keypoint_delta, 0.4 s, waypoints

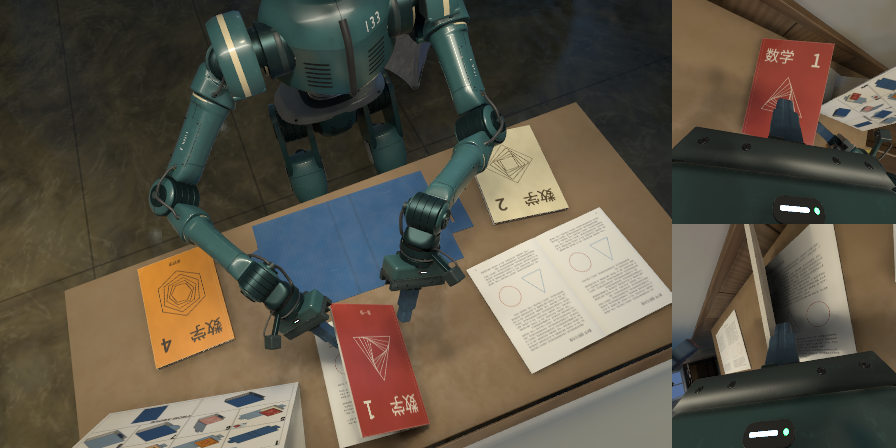R -86 968 233, 64 67 -38, -76 62 -19, 0. L 48 882 259, -20 78 -60, -88 -41 -24, 0. Base. Camera 1878, -8 89 46, 100 9 0

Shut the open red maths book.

R471553493480519495469518492 L491547511552522514564511517 B500500500
